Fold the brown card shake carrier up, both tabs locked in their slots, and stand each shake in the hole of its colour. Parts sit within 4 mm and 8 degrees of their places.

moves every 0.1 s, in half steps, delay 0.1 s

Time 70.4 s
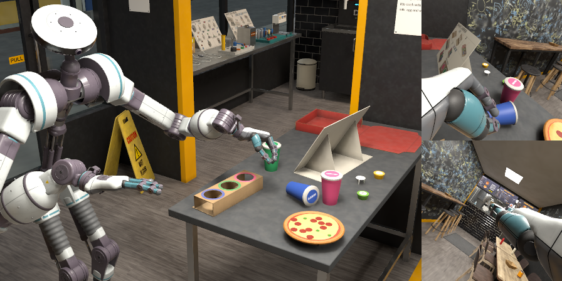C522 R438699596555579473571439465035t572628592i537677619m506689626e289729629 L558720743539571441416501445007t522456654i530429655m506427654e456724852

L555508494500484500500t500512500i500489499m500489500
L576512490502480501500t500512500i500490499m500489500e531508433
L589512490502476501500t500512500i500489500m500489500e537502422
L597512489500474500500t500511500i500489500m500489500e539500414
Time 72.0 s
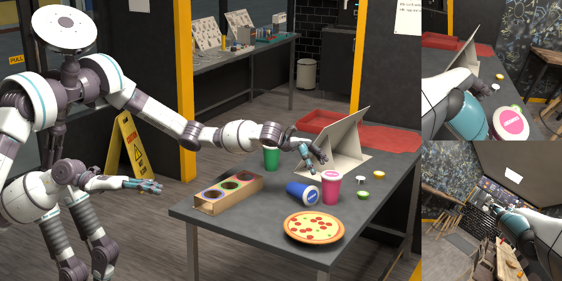C522 R438699596555579473571439465035t572628592i537677619m506689626e289729629 L607726738559572463448500415118t521511653i530373655m506372655e476719807

hold
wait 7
L513516493t500495501i500501500
L527534485t500491502i500504501m500504500
L540550478t500491501i500504500
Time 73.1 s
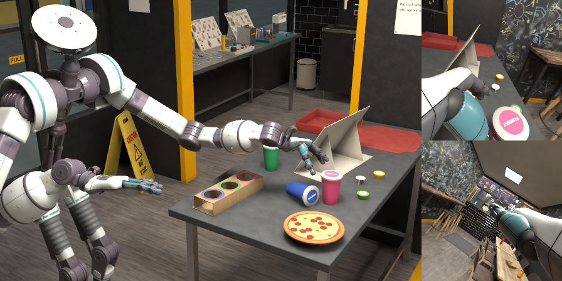C522 R438699596555579473571439465035t572628592i537677619m506689626e290729629 L608727738559572464448500415119t521512652i530372654m506370655e476719806

L542552475t500494500i500501499m500505500
L538546476t500496500m500505500
L529536482t500496500i500496498m500505500
L519520489t500495500i500494498m500505500
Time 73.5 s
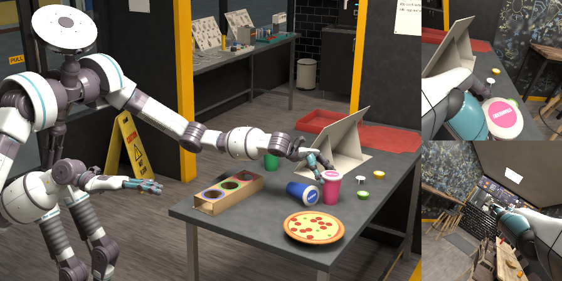C522 R438699596555579473571439465035t572628592i537677619m506689626e290729629 L616737733559572464448500415104t521503653i530382657m506376655e477717797

L510512493t500495500i500490497m500505500
Lt500495500m500505500
Lt500495500m500505500
Lt500495500m500505500
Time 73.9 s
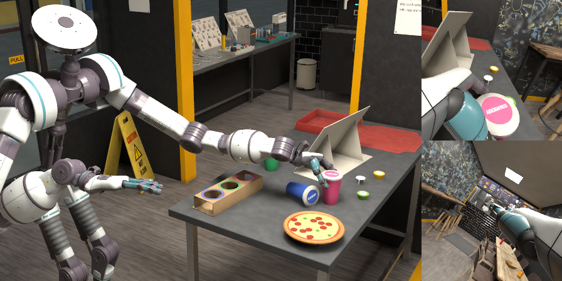C522 R438699596555579473571439465035t572628592i537677619m506689626e289729629 L619740732559572463448500415097t521497653i530378656m506382655e478716794

Lt500496500m500505500
Lt500496500m500505500
Lt500496500m500505500
Lt500496500m500505500
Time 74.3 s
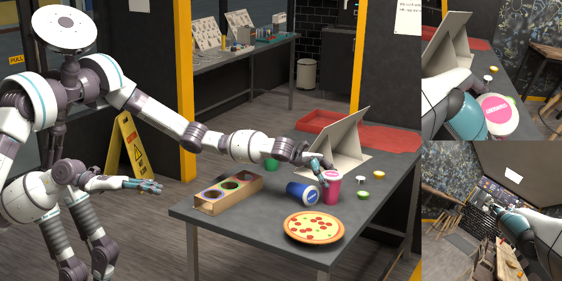C522 R438699596555579473571439465035t572628592i537677619m506689626e289729629 L619740732559572464448500415090t521492653i530376655m506388655e478716794

Lt500501500m500505500
Lt500502500m500505500
Lm500505500
Lm500505500
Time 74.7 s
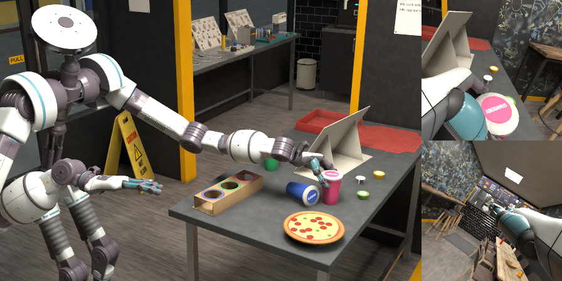C522 R438699596555579473571439465035t572628592i537677619m506689626e289729629 L619740732559572464448500415086t521491653i530376655m506394655e478716794

Lt500498500i500498499m500501499
Lt501490500i500502500m500502499
Lt501483500i500506502m500504499
Lt501482499i500505501m500506499
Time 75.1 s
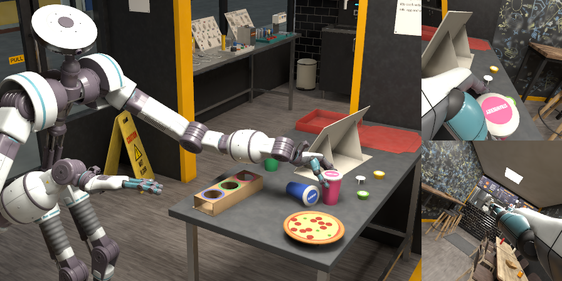C522 R438699596555579473571439465035t572628592i537677619m506689626e289729629 L619740732559572464448500415083t521491653i529379656m506396654e478716794

L500494500i500505501m500507499
L502488501m500509499
L498474506t500485499i500505501m500511499e505494514
L490458513501502498500e505494526
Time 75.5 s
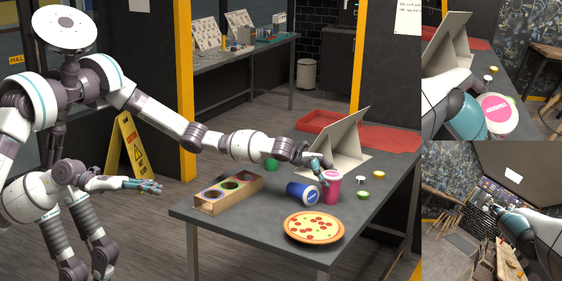C522 R438699596555579473571439465035t572628592i537677619m506689626e289729629 L619740732559572464448500415079t521487653i529382657m505395654e478716794

L478446526501504498500
L467440540500506500500
L453440555499510502500
L443446564499512502500e479516603
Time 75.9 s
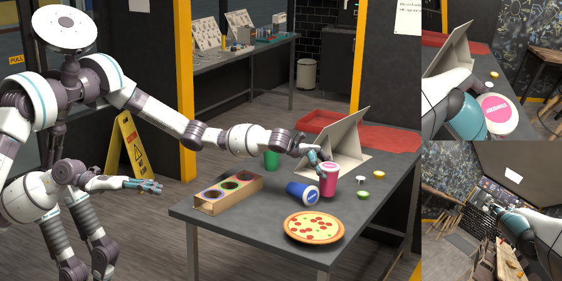C522 R438699596555579473571439465035t572628592i537677619m506689626e289729629 L615731736559572463446500416078t521488653i529383657m505395654e478716802

L431456563500512500500e473516608
L420466555500512500500e467518606
L409478543500512500500e460520598
L401488537499510502500e455520594
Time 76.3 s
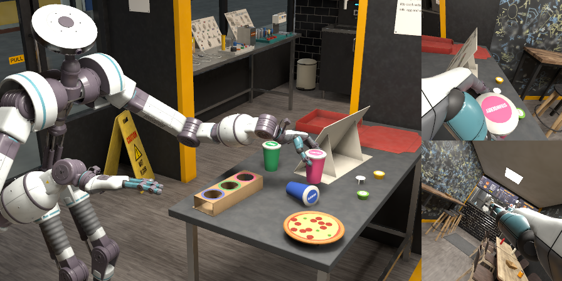C522 R438699596555579473571439465035t572628592i537677619m506689626e289729629 L602722748556572458440500420078t521488653i529383657m505395654e472720822

L396494531499510502500e452516589
L394498529499510502500e451514586
L394498529500510500500e451508583
L392500528502510501500i500503500m501510499e449504582
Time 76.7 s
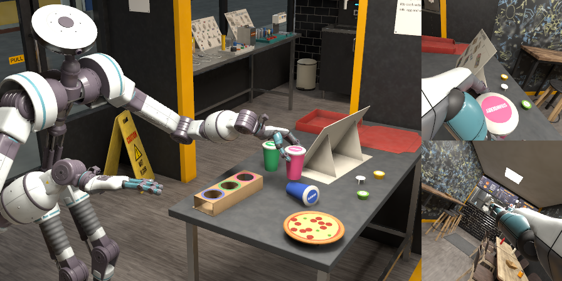C522 R438699596555579473571438465035t572628592i537677619m506689626e289729629 L581721755553571454435500424078t521488653i529383657m505395654e463723840

L392498528500510503500e448498581
L392498528500510503500e447494578
L392498528499510502500t502484498m501512498e447492578
L392498528499510502500e446488577
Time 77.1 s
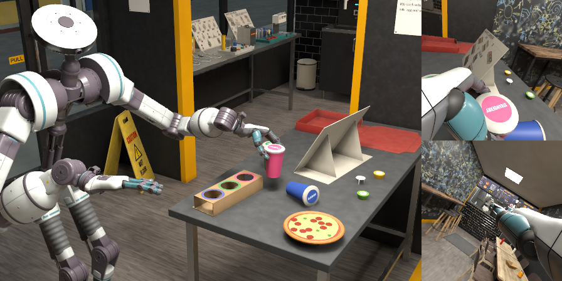C522 R438699596555579473571439465035t572628592i537677619m506689626e289729629 L559721760550572451430500429077t521487653i529384657m505395655e452724857

L400498524500510503500e448486571
L413496519502512501500e454482560
L431500510502512501500e463484548
L452500503499510502500e474488533
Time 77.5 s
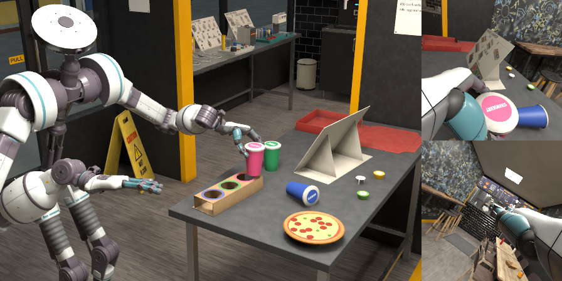C522 R438699596555579473571438465035t572628592i537677619m506689626e289729629 L539720765546572448425500434077t521487653i529384657m505395655e442721871

L474498500499506502500e488492519
L490498500
hold
Lt500484499
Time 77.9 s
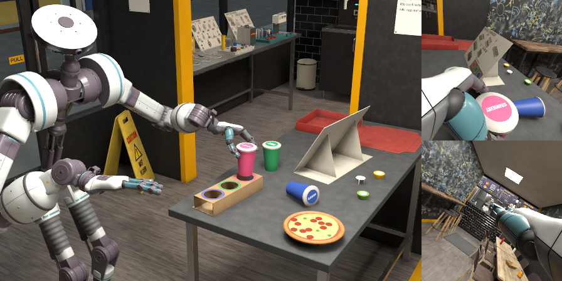C522 R438699596555579473571439465035t572628592i537677619m506689626e289729629 L532721765543572446422500438077t521487653i529384657m505395655e438720875

hold
hold
hold
L494506501
L493518500
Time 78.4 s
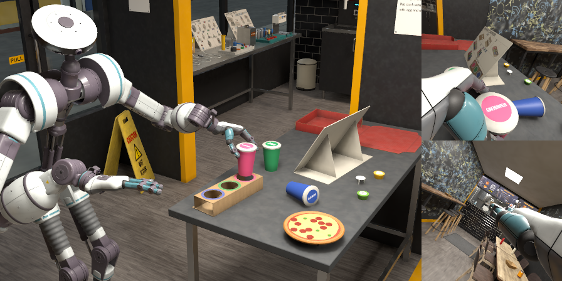C522 R438699596555579473571439465035t572628592i537677619m506689626e289729629 L532721765543572446422500438077t521487653i529384657m505395655e438720875

L493538500
L494552501e475516503
L496562502e472516504
L499560502e473516502
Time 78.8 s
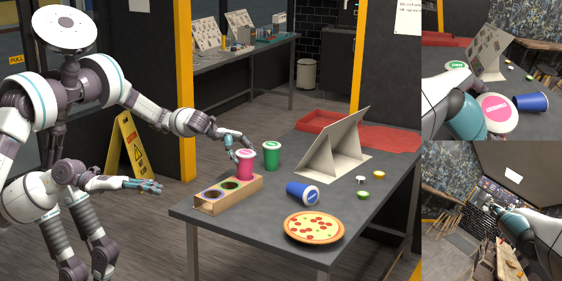C522 R438699596555579473571439465035t572628592i537677619m506689626e289729629 L531730765543572446422500438077t521487653i529384657m505395655e435722875

L500550500e478516499
L497536500e484512501
L497522500e490508500
L499512502e494504501
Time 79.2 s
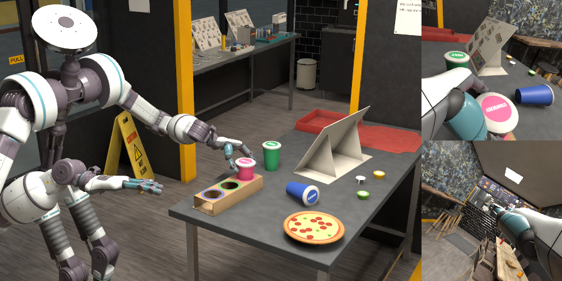C522 R438699596555579473571439465035t572628592i537677619m506689626e289729629 L531739765543572446422500438077t521487653i529384657m505395655e430725875

L500504500e497502500
Le498500499
hold
hold
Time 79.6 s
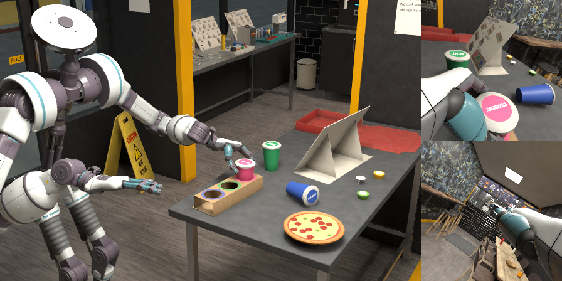C522 R438699596555579473571439465035t572628592i537677619m506689626e289729629 L531740765543572446422500438077t521487653i529384657m506395655e429726875

hold
Lt500492500i500501500m500506500
L501500498t499500500i500500501m500501500
L501498498t500501500i500499500m500499500
L500496500i500499500
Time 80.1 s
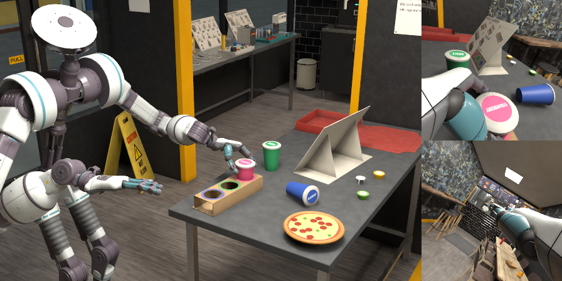C522 R438699596555579473571439465035t572628592i537677619m506689626e289729629 L531740765543572446422500438080t521488653i529383657m506394655e430726875

L498494503t501500500m500499500
L495488506i500499500m500499500
L485478516t500505500i500495499m500494500
L478466529t500513500i500491498m500488500
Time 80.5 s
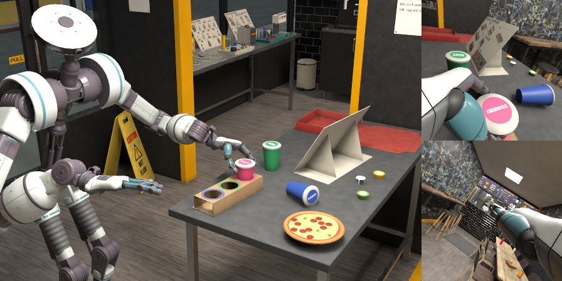C522 R438699596555579473571439465035t572628592i537677619m506689626e289729629 L531738766543572446422500438082t521489653i529381657m506392655e429725876

L468452541t500519500i500491498m500486500e485460546
L469442544t500516500i500493498m500487500e489452550
L482446529508500503500t500512499m500489500
L507458508512502507500t500507498m500491499e545458507
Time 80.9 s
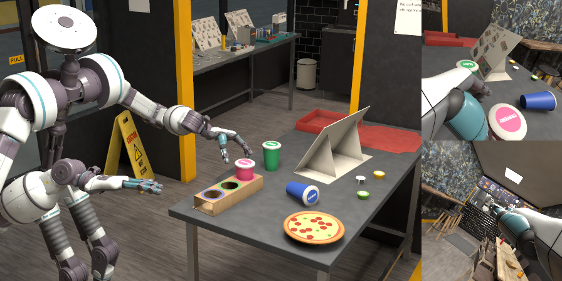C522 R438699596555579473571439465035t572628592i537677619m506689626e289729629 L524729774543572446422500438114t521509653i529373654m506377655e426719884

L533476483515502509500e581450487
L550496471519500512500e588472461
L555504464520500513500e575518432
L559504457520502513500e559556404
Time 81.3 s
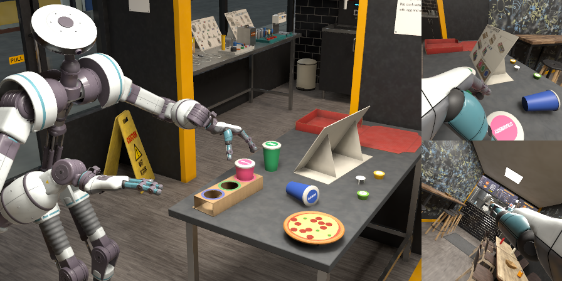C522 R438699596555579473571439465035t572628592i537677619m506689626e289729629 L531725771538581454422502438119t521515651i529371654m505369654e439711882

L562506452521502511500e555570383
L570506448523502513500e554566367
L578512441526500515500e556560349
L587510433529500515500e564542338
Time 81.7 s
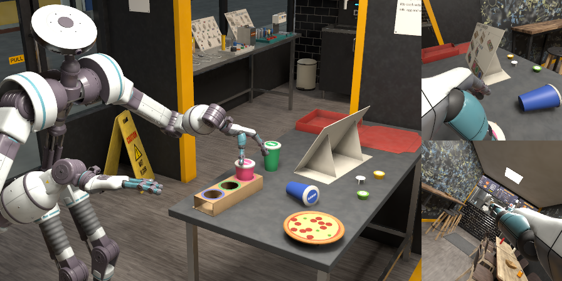C522 R438699596555579473571439465035t572628592i537677619m506689626e290729629 L544727762529590467420504440119t521514651i529371654m505369654e451723860

L592514427532502517500e576506349
L596514428532502517500e585472363
L601512428532500517500e584450371
L598516429532500517500e576442369
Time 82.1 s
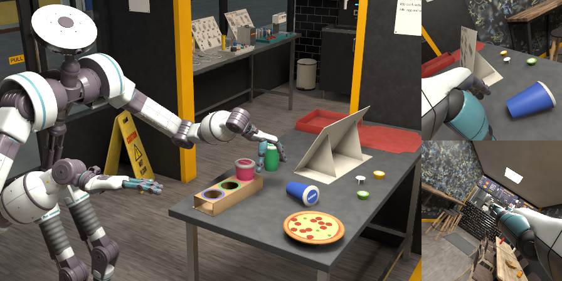C522 R438699596555579472571439465035t572628592i537677619m506689626e290729629 L562730748516598487419506442119t521514651i529371654m505369654e466725829

L599514427533502516500e569434364
L598514429533502516500e560426360
L590516433529502515500
L581512441526502512500
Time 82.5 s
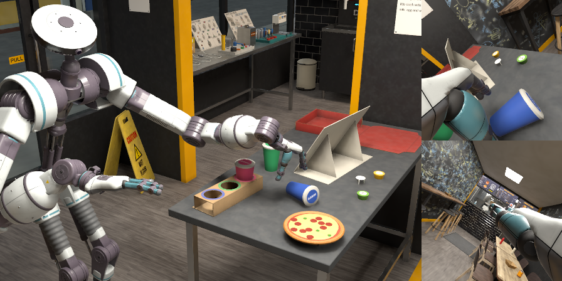C522 R438699596555579472571439465035t572628592i537677619m506689626e290729629 L582733735502599511418508444119t521514651i529371654m505369654e481712801

L571512451523502510500
L555510461518502506500
L538508474513500503500
L520506487
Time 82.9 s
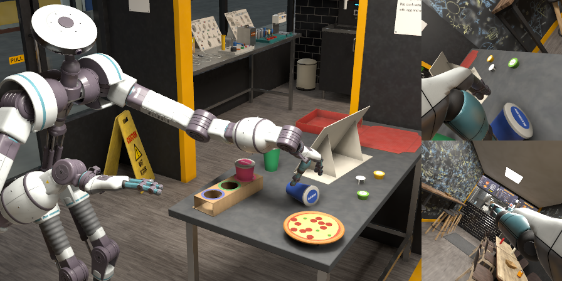C522 R438699596555579473571439465035t572628592i537677619m506689626e290729629 L594734725494597525416509446119t521514651i529371654m505369654e487695774

hold
L502506504
hold
hold
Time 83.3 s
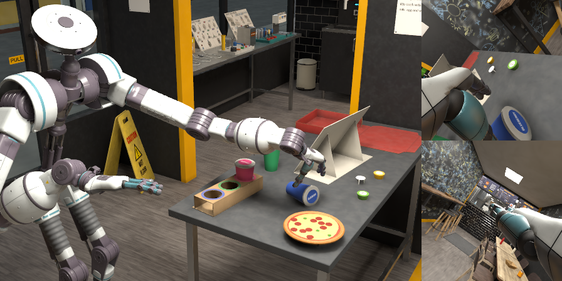C522 R438699596555579473571439465035t572628592i537677619m506689626e289729629 L596734725494596527417510446119t521514651i529371654m505369654e487691769

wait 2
L500502500
hold
L500502500
hold
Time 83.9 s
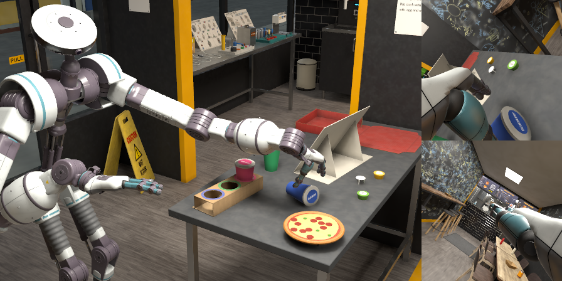C522 R438699596555579473571439465035t572628592i537677619m506689626e289729629 L596735725495596527416511446119t521514651i529371654m505369654e487692769

hold
L500504500t500496501m500501500
L498522506t500492502i500504501m500505501
L497546513t500491502i500505501m500506501
L497566520502502501500t500494501i500505500m500506500
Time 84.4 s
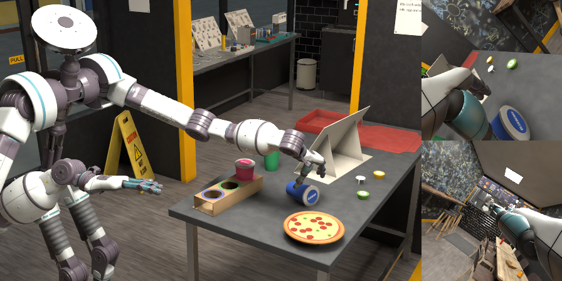C522 R438699596555579473571439465035t572628592i537677619m506689626e289729629 L596738725495596527416510446117t521510653i529373654m506372654e486692769

L497570520i500505500m500504500
L495564519i500504500m500504500
L496552515i500505500m500505500
L500534510t500504500i501505500m500505500
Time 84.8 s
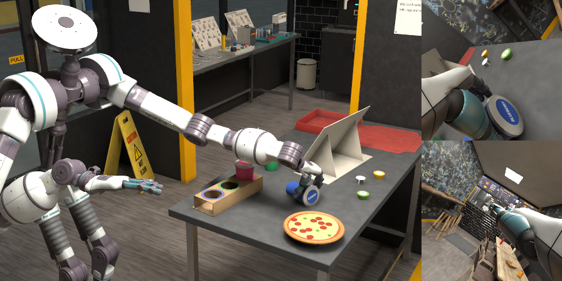C522 R438699596555579473571439465035t572628592i537677619m506689626e289729629 L595751729494596528416510447106t521505653i529380655m506378655e484698772

L498522506t500505499i501504500m500505500
Li500505500m500505500
Li500505500m500505500
L502500501i500505500m500505500
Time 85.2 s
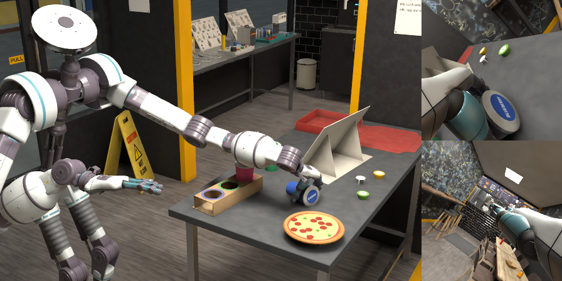C522 R438699596555579473571439465035t572628592i537677619m506689626e289729629 L595755730494596528416510447104t521509653i530386655m506384655e483701772

Li500505500m500505500
L500500500i500505500m500505500
Li500505500m500505500
Li500505500m500505500
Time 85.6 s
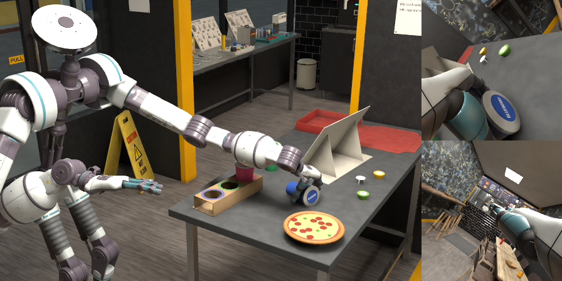C522 R438699596555579473571439465035t572628592i537677619m506689626e289729629 L595755730494596528416510447099t521510653i530392655m506390655e483701772

Li500499500m500505500
Li500499500m500505500
Lm500505500
Lt500496501i500503500m500501500
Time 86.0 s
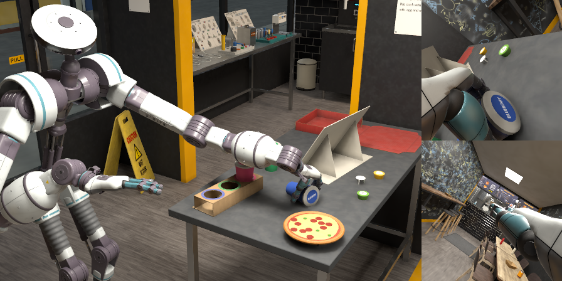C522 R438699596555579473571439465035t572628592i537677619m506689626e289729629 L595755730494596528416510447096t521510653i530392655m506395655e483701772

Lt500489502i500507500m500502499
Lt500481503i500512500m500503499
Lt501478503i500514500m500506499
Li500511499
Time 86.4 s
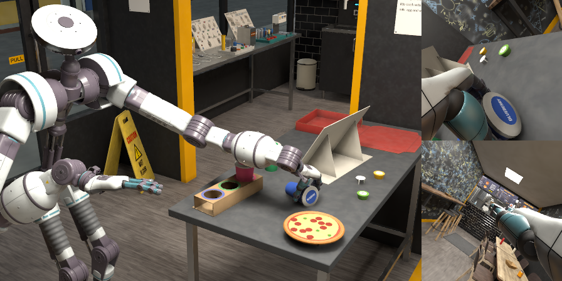C522 R438699596555579473571439465035t572628592i537677619m506689626e289729629 L595755730494596528416510447078t521497655i530400655m506398654e483701772

Lt501485500i500512499m500506500
hold
L502498501
Lt501485499i499513498m500506499
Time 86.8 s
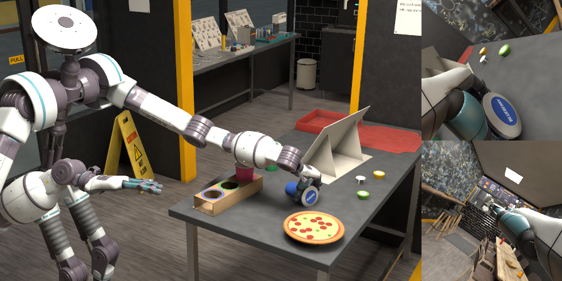C522 R438699596555579473571439465035t572628592i537677619m506689626e289729629 L595755730494596528416510447073t521495655i530400655m506402654e483701772

Li499513498
Lt501484500i499514498m500506499
L500496500
hold
L500494500
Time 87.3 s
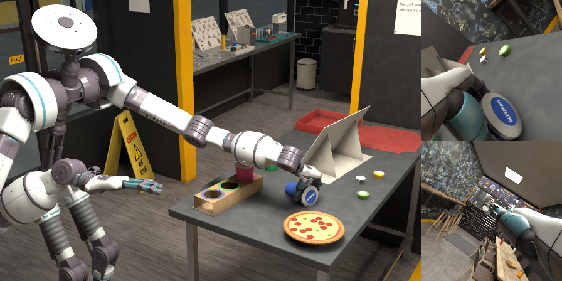C522 R438699596555579473571439465035t572628592i537677619m506689626e289729629 L595755730494596528416511447073t521495654i530402654m506403654e483701772

L500490500497500500500
L497482500494500498500e505502526
L493472502488502496500e503512545
L489464504482506494500t500482500e498526564
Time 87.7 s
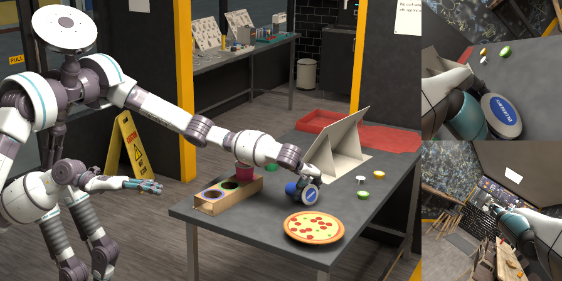C522 R438699596555579473571439465035t572628592i537677619m506689626e289729629 L595753730496597525416510447073t522495654i530402654m506403654e484701774

L482454504475508493500e494534576
L474452505470508492500
L468450506466508492500
L462452506465510490500
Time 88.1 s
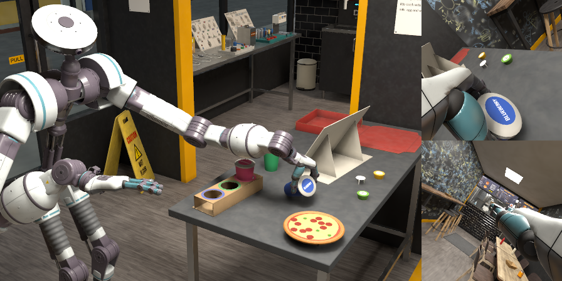C522 R438699596555579473571439465035t572628592i537677619m506689626e289729629 L591745730502600508413506450072t522495654i530402654m506403654e483708789

L460454507465510490500
L454456505465510490500
L446458504463510492500
L441460505463512492500e462540579
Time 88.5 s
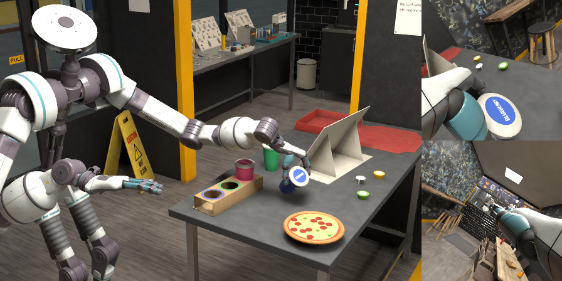C522 R438699596555579473571439465035t572628592i537677619m506689626e289729629 L583736730510598483410501456072t521495654i530402654m506403654e477717806

L436462504465512490500e456540577
L434462504465510490500e452540572
L429464504465510490500e446540567
L425468503465510490500e441542563
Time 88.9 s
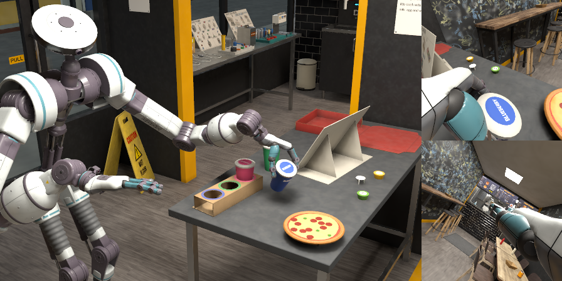C522 R438699596555579473571439465035t572628592i537677619m506689626e289729629 L570728730515590458407498463072t521495654i529402654m506403654e468725822

L419474501465510490500e435544561
L413478501465510493500
L406480501466512492500
L402482500465512490500
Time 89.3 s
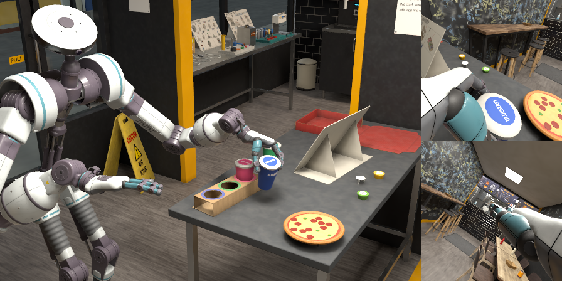C522 R438699596555579473571439465035t572628592i537677619m506689626e289729629 L553722729517576437405497470072t520495654i529402654m505403654e455734834

L399488500466510492500
L400488499468510493500
L401490497470510492500e404538537
L404494497475508493500e404534532
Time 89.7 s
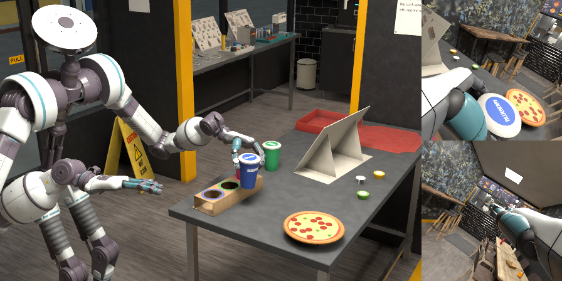C522 R438699596555579473571439465035t572628592i537677619m506689626e289729629 L533719729516559421402498478072t520495654i529402654m505403654e436744844

L404498497479506494500e408530525
L404502497481506495500e409528520
L405504495482506497500e407526516
L412504496485504496500e412522513
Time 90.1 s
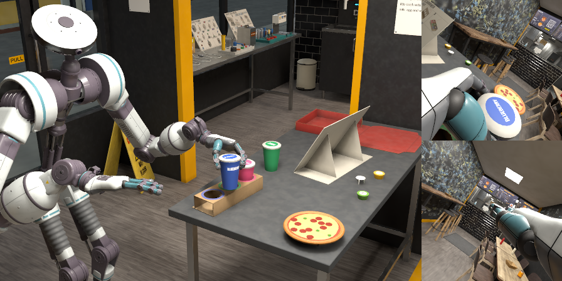C522 R438699596555579473571439465035t572628592i537677619m506689626e289729629 L513719728515546413402499482072t520495654i529402654m505403654e417750849

L422502496488504496500
L438504498490504497500
L458500498493504500500
L476500499
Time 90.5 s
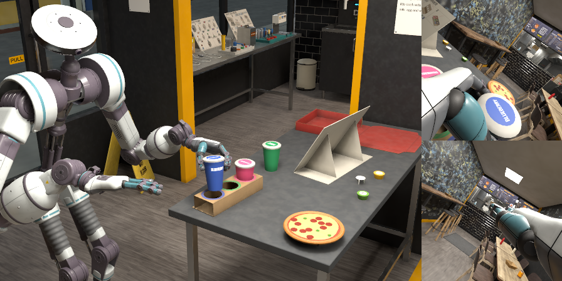C522 R438699596555579473571439465035t572628592i537677619m506689626e289729629 L499719727515538409401500484072t520495654i529402654m505403654e401754851

hold
hold
hold
L500498500498500499500t504482501m501506499
